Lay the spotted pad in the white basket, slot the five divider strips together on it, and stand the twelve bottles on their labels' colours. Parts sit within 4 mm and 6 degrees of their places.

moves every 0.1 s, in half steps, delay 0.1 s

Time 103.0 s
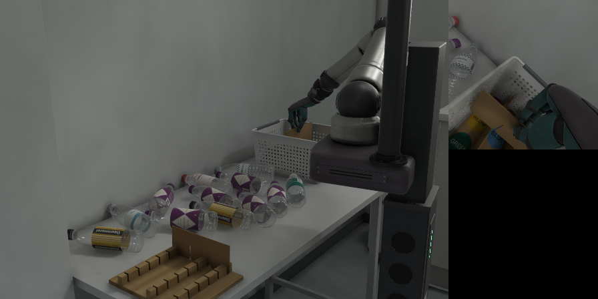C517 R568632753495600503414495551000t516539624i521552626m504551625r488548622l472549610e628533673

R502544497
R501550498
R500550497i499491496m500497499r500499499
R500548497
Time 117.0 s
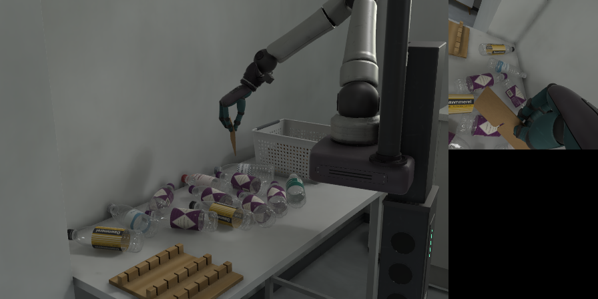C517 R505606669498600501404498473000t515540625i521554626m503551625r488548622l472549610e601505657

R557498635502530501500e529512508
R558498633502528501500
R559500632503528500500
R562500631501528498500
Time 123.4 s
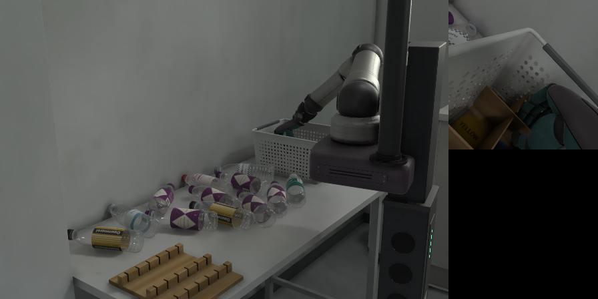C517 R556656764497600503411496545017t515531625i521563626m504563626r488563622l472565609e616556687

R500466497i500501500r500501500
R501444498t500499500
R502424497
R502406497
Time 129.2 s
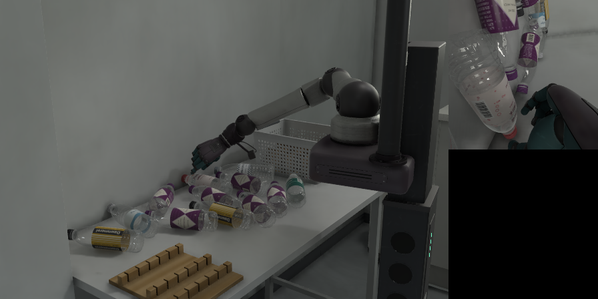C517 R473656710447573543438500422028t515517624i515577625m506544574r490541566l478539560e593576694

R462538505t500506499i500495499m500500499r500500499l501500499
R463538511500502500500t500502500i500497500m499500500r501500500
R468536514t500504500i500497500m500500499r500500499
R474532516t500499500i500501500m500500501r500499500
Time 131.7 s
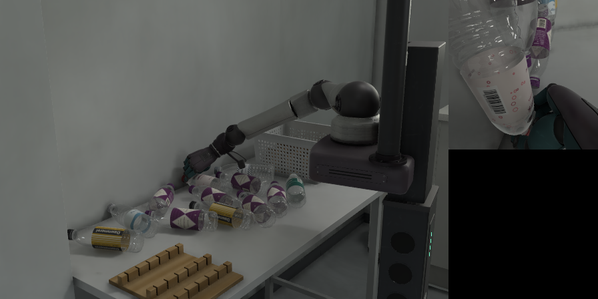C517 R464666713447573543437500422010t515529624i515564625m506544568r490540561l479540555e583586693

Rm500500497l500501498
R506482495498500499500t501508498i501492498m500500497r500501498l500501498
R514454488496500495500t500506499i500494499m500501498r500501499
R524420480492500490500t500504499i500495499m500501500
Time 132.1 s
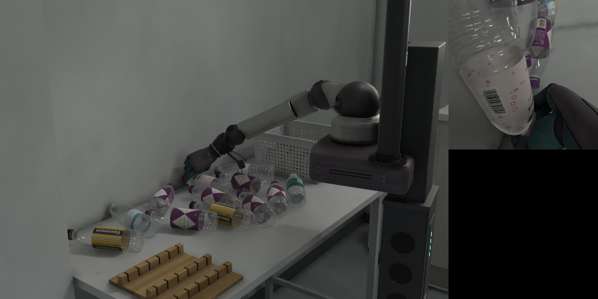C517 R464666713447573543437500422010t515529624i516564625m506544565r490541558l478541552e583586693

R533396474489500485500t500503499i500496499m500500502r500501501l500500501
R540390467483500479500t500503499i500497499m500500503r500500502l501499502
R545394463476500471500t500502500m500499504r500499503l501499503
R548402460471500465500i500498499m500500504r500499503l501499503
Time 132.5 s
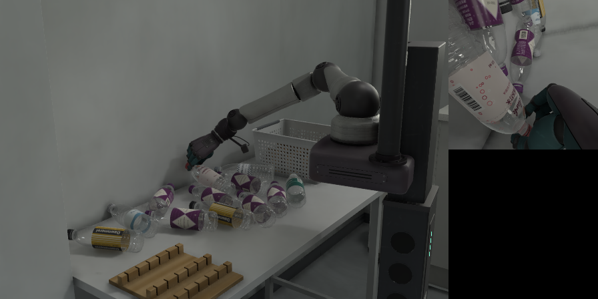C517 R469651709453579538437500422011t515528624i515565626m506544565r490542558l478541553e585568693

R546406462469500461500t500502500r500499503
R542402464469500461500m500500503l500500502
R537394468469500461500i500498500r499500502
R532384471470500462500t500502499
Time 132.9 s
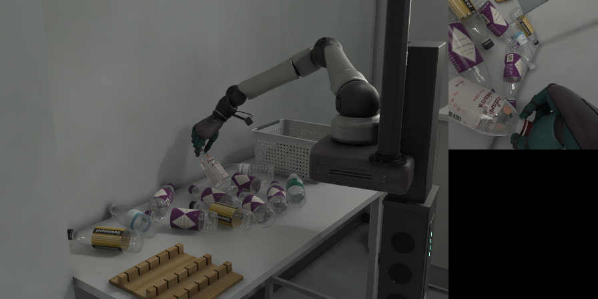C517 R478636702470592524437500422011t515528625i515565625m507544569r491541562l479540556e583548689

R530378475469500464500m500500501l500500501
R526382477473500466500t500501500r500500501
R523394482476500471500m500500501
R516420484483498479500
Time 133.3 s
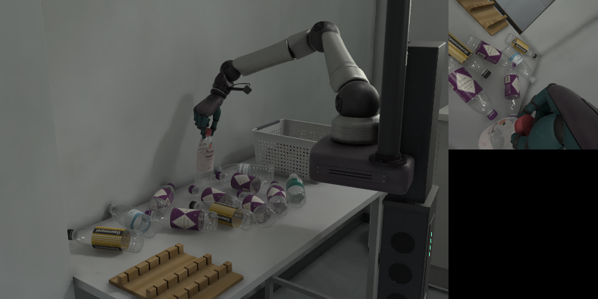C517 R483617698490599508437500422011t515528624i515565626m507543571r490541563l478540557e579536684

R511452491489500488500i500499500
hold
Rt500502500i500498500
hold
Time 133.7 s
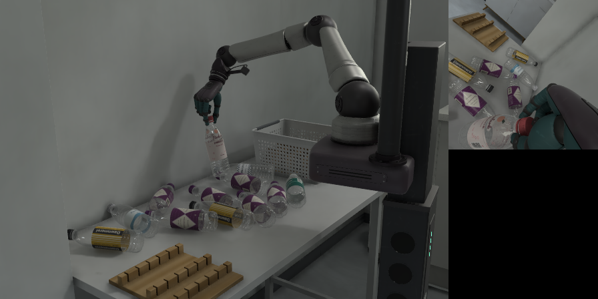C517 R486607696500600500437500422011t515528625i515565626m507543571r490541564l478540557e577532682

Rt500502499i500497499
hold
hold
R501500498t500502500
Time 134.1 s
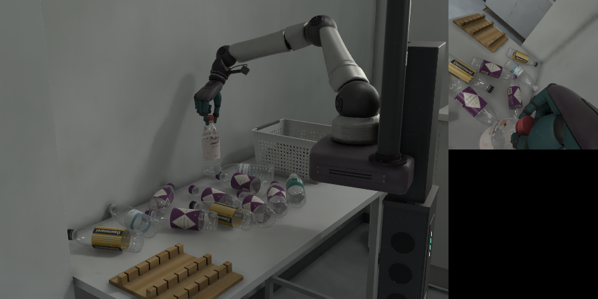C517 R486607696500600500437500422010t515529624i515564625m507543571r490541564l478540557e577532682

hold
hold
R501500498
hold
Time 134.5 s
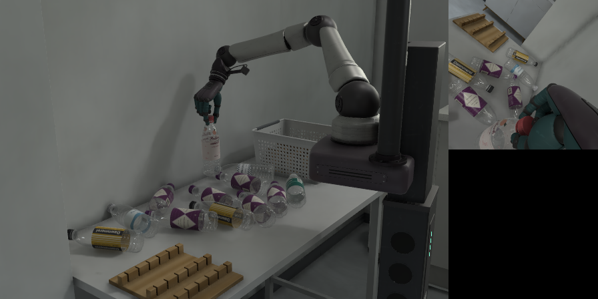C517 R486607696500600500437500422010t515529625i515564625m507543571r490541564l478540557e577532682

hold
hold
hold
hold
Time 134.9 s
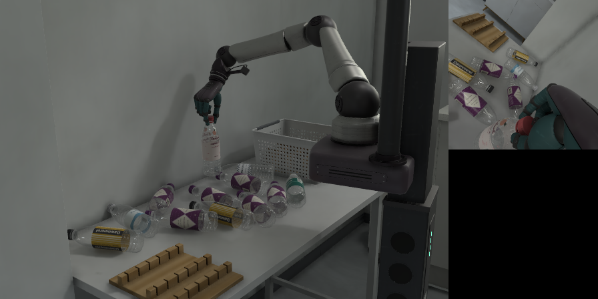C517 R486607696500600500437500422010t515529625i515564625m507543571r490541564l478540557e577532682

hold
hold
R524484512500508500500t500504499i500497500
R546468525500516500500t501505499i501496499m500500499r500500499
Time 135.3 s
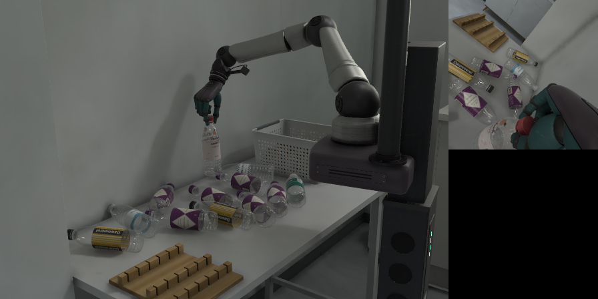C517 R486607696500600500437500422010t515529625i515564625m507543571r490541564l478540557e577532682

R575450543500526500500m500500498l501500499
R591440552500532500500i501495499r500500498l501500498
R599436557500534500500t500505499m500500498
R601434558500536500500e585460469
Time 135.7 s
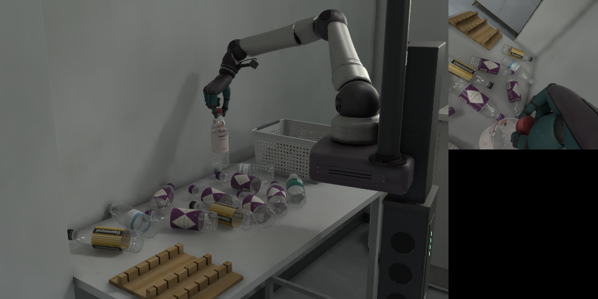C517 R496601702500600500428500430009t516530624i516563625m507543570r490541562l479540556e586527679

R601434558499536502500r500501499l500500499e580462466
R601432558499536502500e574464461
R604432558500536500500e566464458
R604434558500536500500
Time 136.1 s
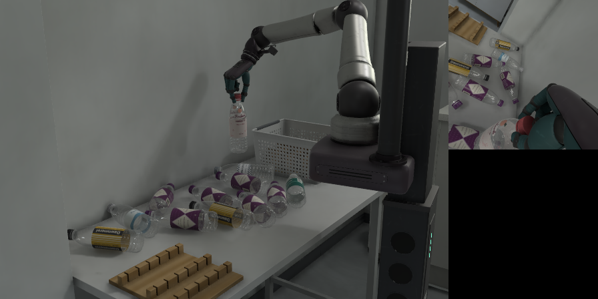C517 R512590712499600500415499447009t515530624i516563626m507543569r490541561l479540555e600520674

R607442560500538500500
R607452563500538500500
R612468564500538500500
R615480566500536500500
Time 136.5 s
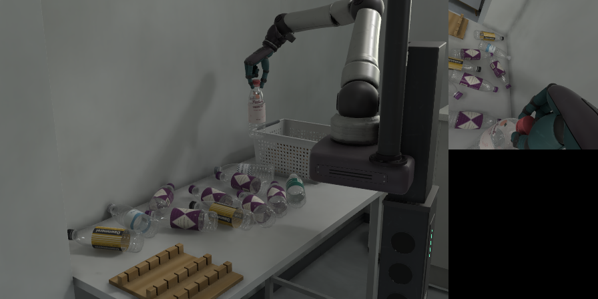C517 R529580722499600500406499466009t515530624i516563626m507543569r490541561l479540555e609515667

R617492567500536500500
R617496567500536500500
R617500567500538500500
R617502567500538500500
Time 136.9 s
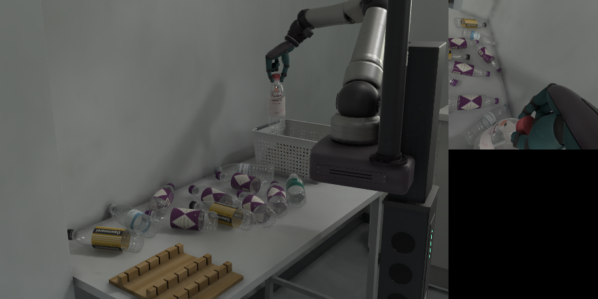C517 R548578733498600500401498487009t515530624i516563626m507543569r490541561l479540555e616514664

R617502567502536501500
R613500565502536501500
R600500556500532500500
R579500543500526500500
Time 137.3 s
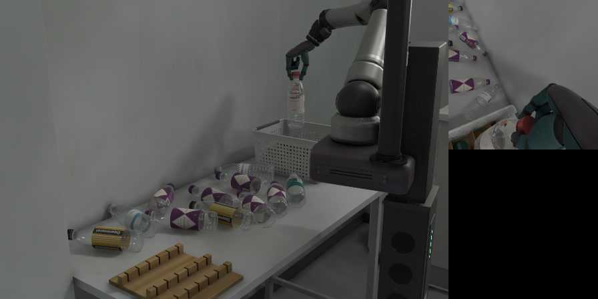C517 R568578745498600500400498508008t515530624i516563626m507543569r490541561l479540555e622517663

R548500526
R524500512
hold
hold
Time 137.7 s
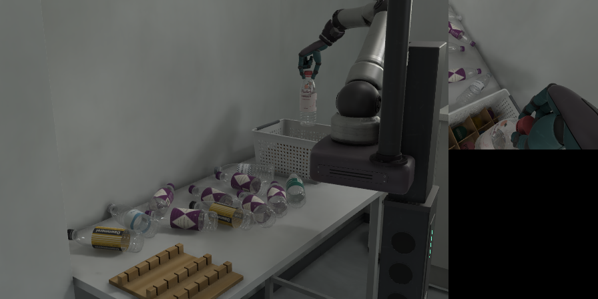C517 R578579751497600500402497519008t515530624i516563626m507543569r490541561l479540555e624518663

hold
hold
hold
hold
R498496496
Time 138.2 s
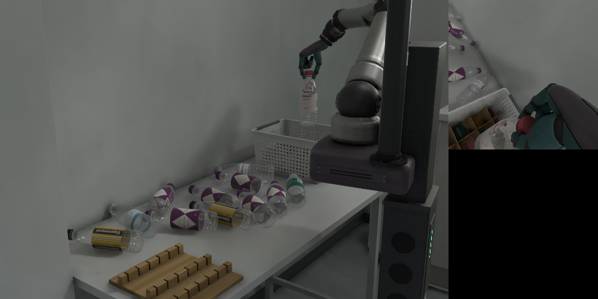C517 R578579751498600500402498519008t515530624i516563626m507543569r490541561l479540555e624519663

hold
hold
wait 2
R497524493496502502500
R495550487493502503500
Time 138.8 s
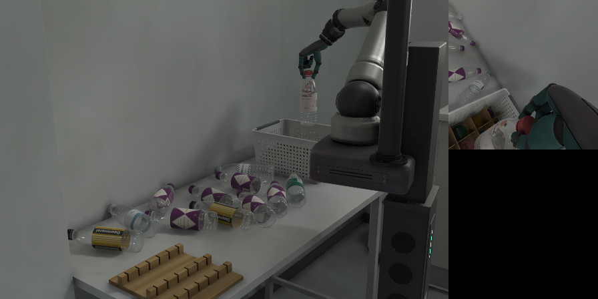C517 R578578751498600500402498519008t515530624i516563626m507543569r490541561l479540555e624518663

R495584487t502504499i500496499
R497602490496500502500e525536517
R499604494
R500596497
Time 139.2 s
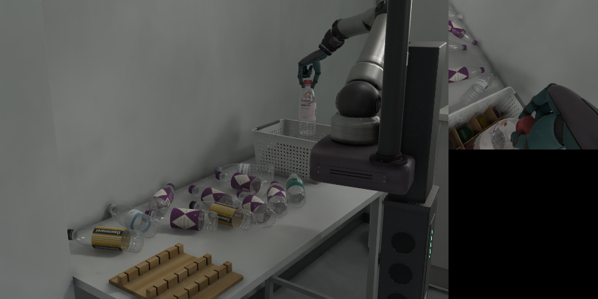C517 R577590750496600497402497520008t517530624i515563626m507543569r490541561l479540555e626521665

R498582496
R500578497t499504499
R500580497
R500586497
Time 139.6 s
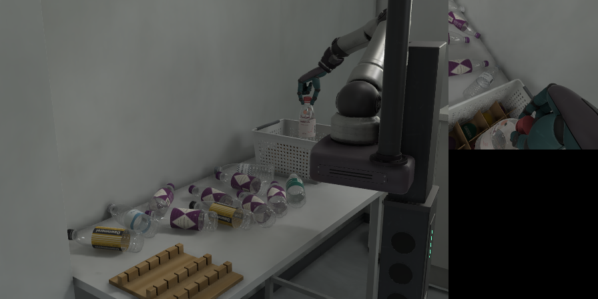C517 R577605749496600497402497520008t517530624i515563626m507543569r490541561l479540555e629527668

R500586497
R500578497
R500562497
R500544497t500503499i500497499
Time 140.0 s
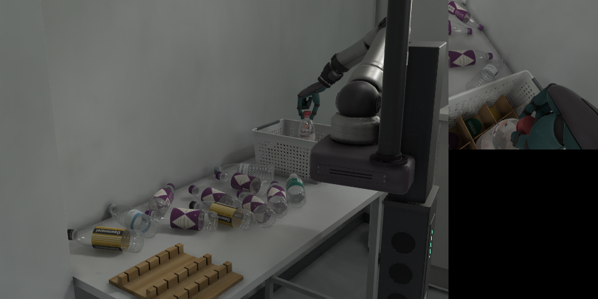C517 R577619749496600497402497520008t516530624i515563625m507543569r490541561l479540555e631534672

R500524497t500501500i500499500
Rt500499500i500501500
R501502498t500497500i500503500
Rt500488500i500512500m500500502r500500502l500500502
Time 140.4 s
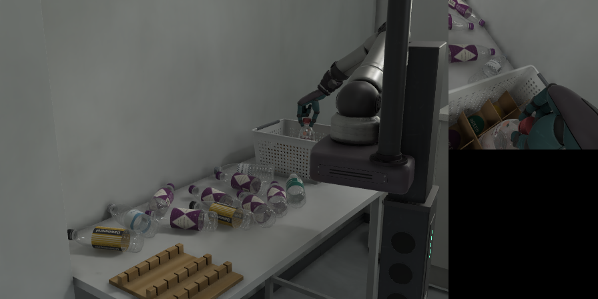C517 R577625749496600497402497520008t516531624i515563625m507543569r490541561l479540555e631537673

Rr500499503
Rt499492500m500499503
Rm499500504r500499503l500500502
Rr500500502
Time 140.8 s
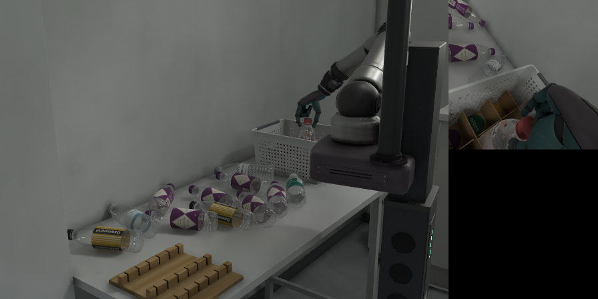C517 R577625749496600497402497520024t516520624i515574625m507543571r490541563l478540557e631537673

Rr500500502
Rl501500501
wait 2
R498470499t500499500i500501500l500499501
R498440496502500501500
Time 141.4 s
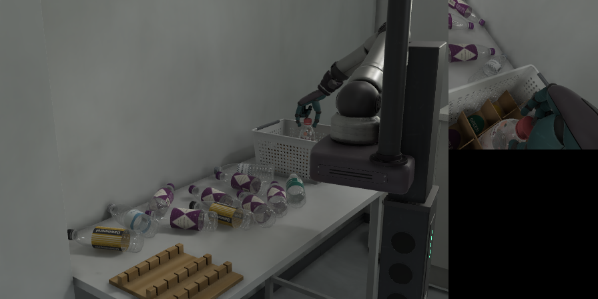C517 R577625749496600497402497520026t515518624i515575625m506543574r490540566l479540559e631537673

R490410483507498505500
R480406466513494509500
R466430444522490518500
R456462427527486524500
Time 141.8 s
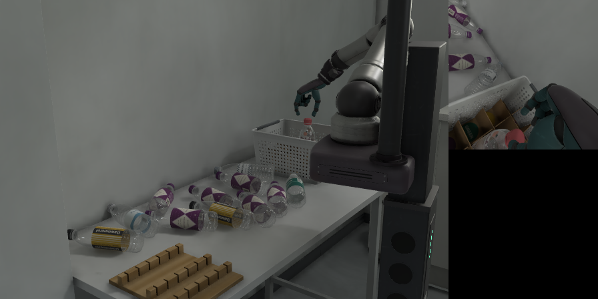C517 R575612747493600501402493518027t515518624i515576625m506543574r490540566l479539560e632530668

R444488412531484529500
R438498403531482529500
R430502395529482528500
R426504390526480526500e541504458
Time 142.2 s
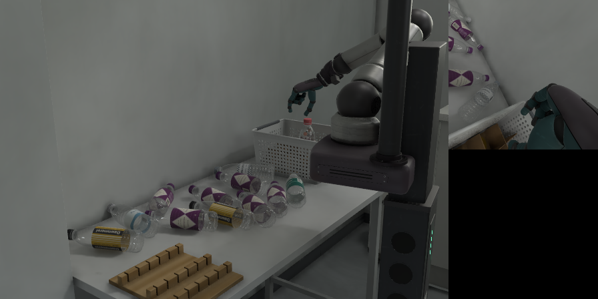C517 R566609734477596517403476506027t515518624i515576625m506543574r490540566l479539560e642528658

R423510387521480522500e511488474
R422518389515480518500e496482488
R422530392506480512500e498502503
R423538394503480507500e499518519
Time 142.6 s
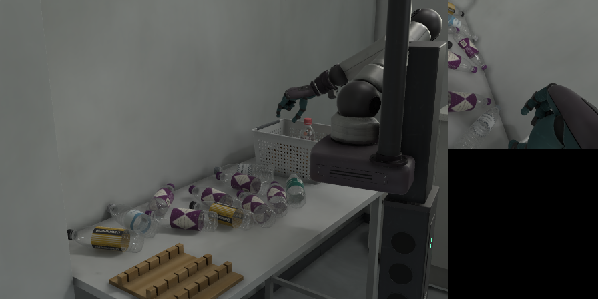C517 R552611716464590524407464492027t515518624i515576625m506543574r490540566l479539560e647528653

R425548398498480499500e487522532
R424556400495480494500
R424564403490480486500
R424564403489480480500
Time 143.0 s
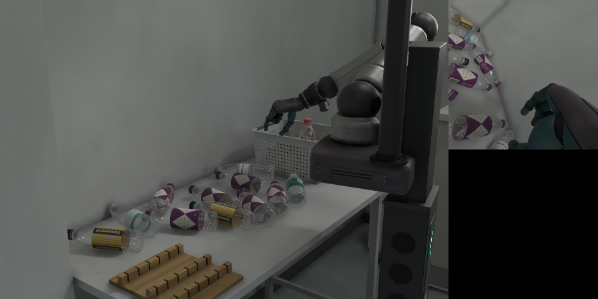C517 R540619699461590519408465482027t515518624i515576625m506543574r490540566l479539560e645531657

R425566406487480474500
R425564406486482468500
R427560409486484464500
R430560415489484460500
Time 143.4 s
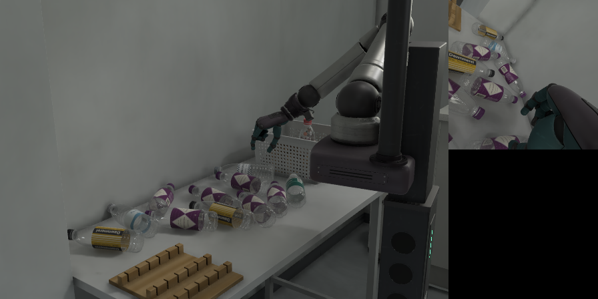C517 R527630683474596508406477474027t515518624i515576625m506543574r490540566l479539560e631529668

R436570424490486459500
R444582434492486463500
R462586454494492474500
R478580472496494485500
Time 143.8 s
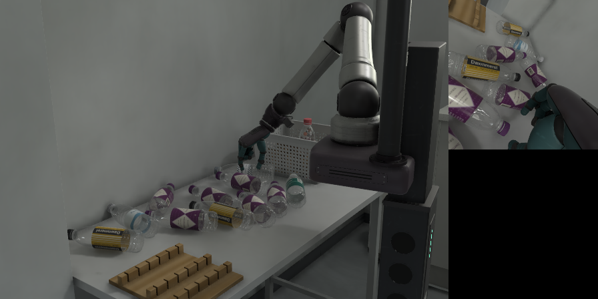C517 R518643670496600501406496467027t515518624i515576625m506543574r490540566l479539560e602523675

R494554488
hold
hold
hold
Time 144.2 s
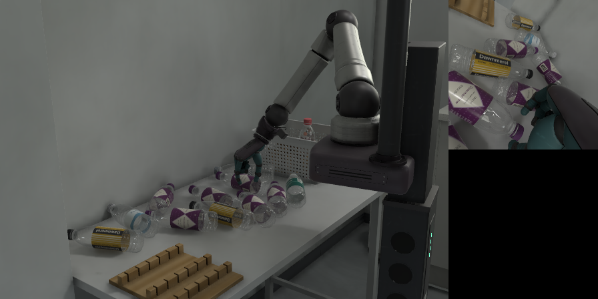C517 R516652668500600499406500465027t515518624i515576625m506543574r490540566l479539560e592528680

hold
R490518500t500501500i500499500
R482536502
R477554501t500505499i500495499r500500499l500500499
R480556501t500501500i500499500r499500500l501500500
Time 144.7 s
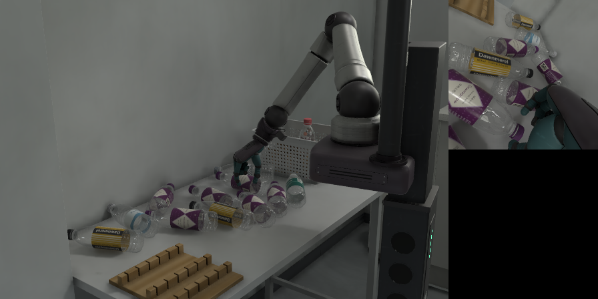C517 R515654668500600500406500465026t515518624i515575625m506543574r490540566l479539560e591531682

R489554502t500504500i500496500r500500499
R496548499t500499500i500501500r500500501
R500534500t500504500i500496500r501500500
Rt500499500i500501500
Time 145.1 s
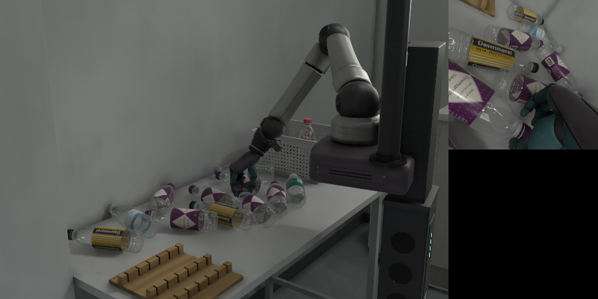C517 R512663669500600499406500465022t515521624i516573625m506543574r490540566l479539559e588540686

R501504498
Rt500503500i500496500r499500500
Ri499496500
Ri499496500
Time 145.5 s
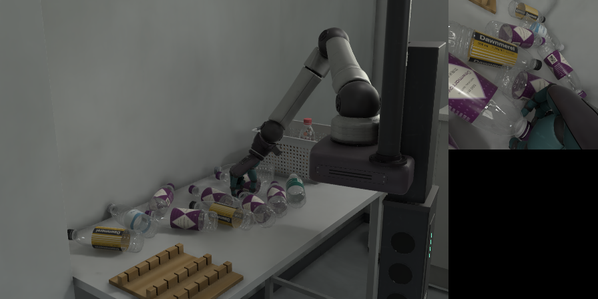C517 R512666669500600500406500465021t515521624i516572625m506543574r491540566l479539560e588543687

Rt500503500i500495500
Rt500503500i500495500
Rt500503500i500495500
Rt500503500i500495500
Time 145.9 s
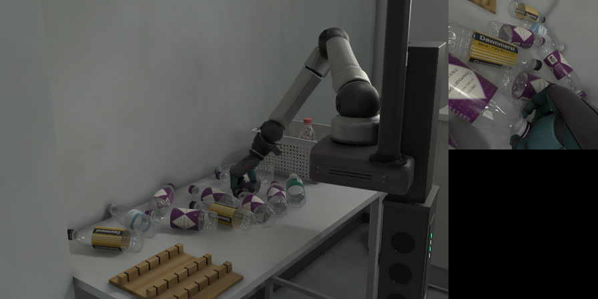C517 R512666669500600500406500465014t515526624i515567626m506543574r490540566l479539560e588542687

Rt499503500i500494500
Rt500502500i500496499
Rt500507498i501493497m500500498r500500498l500501498
Rt501510497i502491496m500500497r500500497l500500497
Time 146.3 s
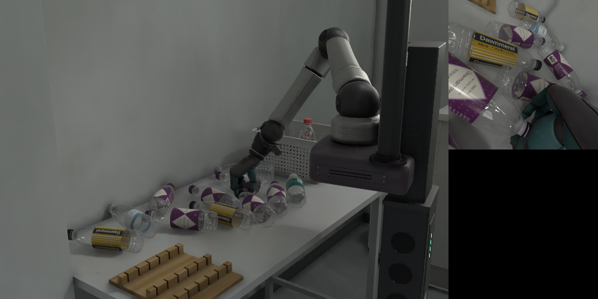C517 R512666669500600500406500465012t515527625i515564626m506543574r490540566l479539560e588542687

Ri501492497
Rt501511498i501490498m500500497r500500497l501500497
Rm500500497r500500497
Rm500500497l501501498
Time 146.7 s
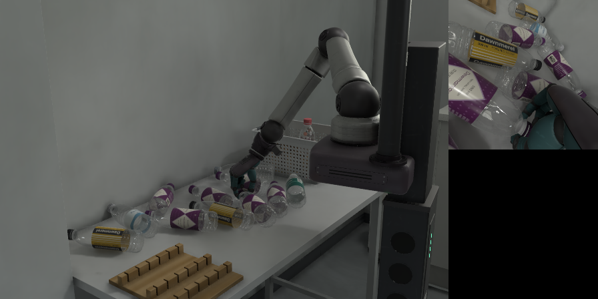C517 R512666669500600500406500465010t515528624i515563625m506543571r490540563l479539557e588542687

Rm500500497r500500497l500500498
hold
Rt501511497m500500497r500501497l500500498
hold
R503500500m500500497r500501498l500501498
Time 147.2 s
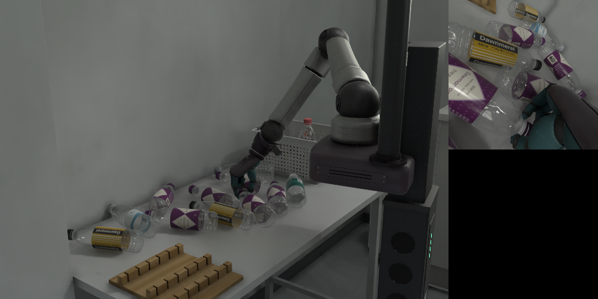C517 R512666669500600500406500465010t515528624i515563626m506544566r490540558l479540553e588542687

hold
hold
R505470489t500507498i501492498m500501499r500501499l500501499
R508438479t500505498i501494498m500501500r500502500l500501500
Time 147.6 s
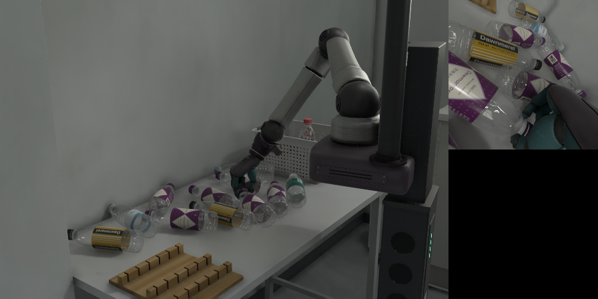C517 R512666669500600500406500465010t515528624i515563626m506544564r490541557l478540551e588543687

R512406465t500504499i501496499m500501501r500501501l500500501
R518392454m500500503r500500502l501500502e515392440
R522388440t500504499i500497499m500500504r500499503l501499503
R525390432t500503500i500498500m500499504r500499503l501499503
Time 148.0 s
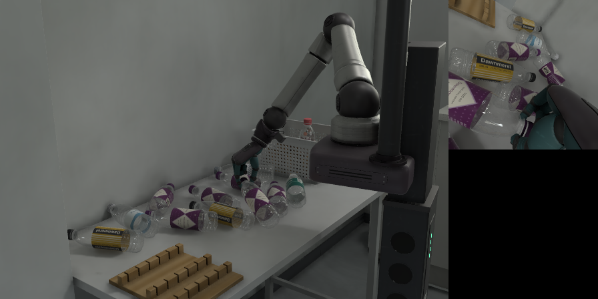C517 R514651663500600500406500465012t515527624i516563626m506544565r490542558l478541553e590531682

R527394426m500500503r500499503
R526394428500500500500t501502500m500500503l500500502
R524390434i500497499r500500502l500500502
R523386443m500500502
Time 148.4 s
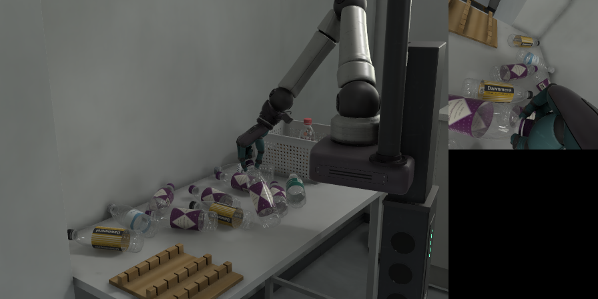C517 R518633652500600500406500466012t515527625i515564626m506544569r490541561l479540556e595513668

R521382449
R519382455i500498499m500500502r500500501e524412326
R516392460l500500501
R513410468
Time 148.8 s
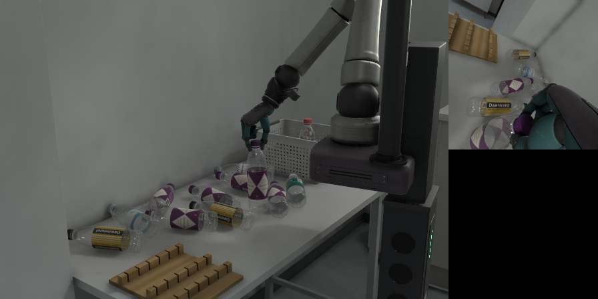C517 R522613644500600501406500466012t516527625i515564625m506544571r490541563l479540557e601497644

R508442479
hold
R501490498
Rr500500501
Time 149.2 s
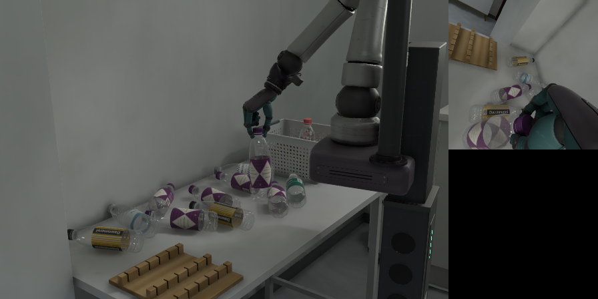C517 R523604640500600500406500465012t516527625i515564625m506544572r490541563l478540558e600489621

Rt499502500
hold
R502490514500504500500t500504499i501496499r500500499
R507476539500510500500t501505498i501495499m500500498l501500499
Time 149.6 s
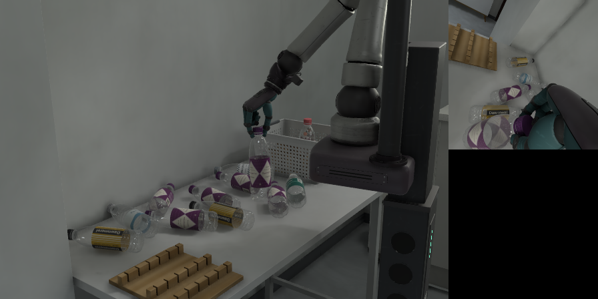C517 R523604640500600500406500465012t515527625i515564625m506544572r490541564l478540558e600489621

R514458571500516500500r500500498l501500498e467488443
R517444598502522501500m500500497r499500498e453488435
R521434613502526501500e451490444
R522428618503528502500r500500499l500500499e469496468
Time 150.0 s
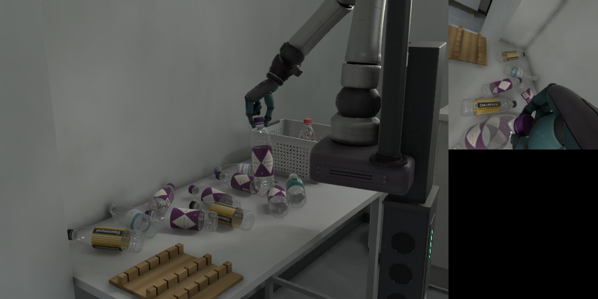C517 R525597651500600500403500474011t515528624i516563625m507544569r490541562l479540556e596488614

R529426618503530500500
R534426619503530500500
R538426617503530500500
R542426615502530501500
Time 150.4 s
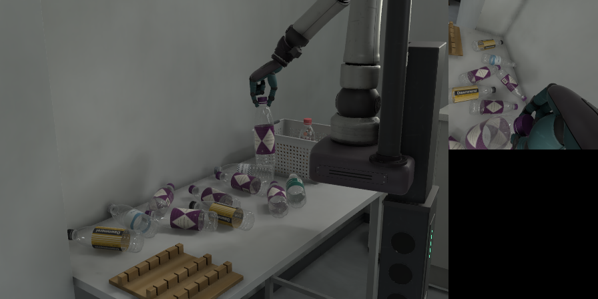C517 R529585671499600502400500491011t515528624i516563625m507544569r490541561l479540555e592487610

R546426613503530500500
R550426610503530500500
R553426608503530500500
R557426606504530501500
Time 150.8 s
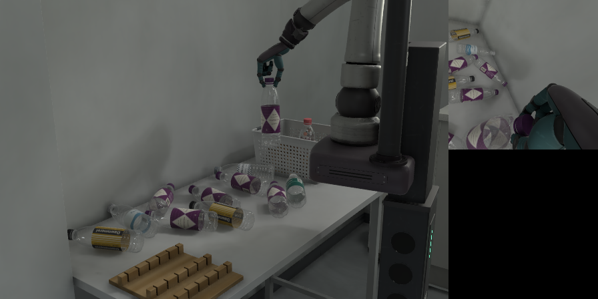C517 R536573690500600503400499508011t515528624i516563625m507544569r490541561l479540555e595488614

R563432605504532501500
R569442607503534500500
R576458607503534500500
R585474609503534500500
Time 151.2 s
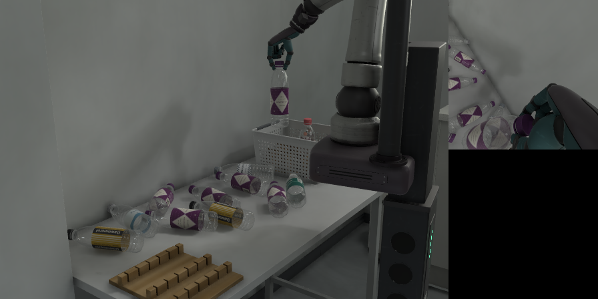C517 R547562708500600505404499527011t515528624i516563625m507544569r490541561l479540555e598489619

R592486606504536501500
R598494601503536500500
R602498596503536500500
R607498592504536498500
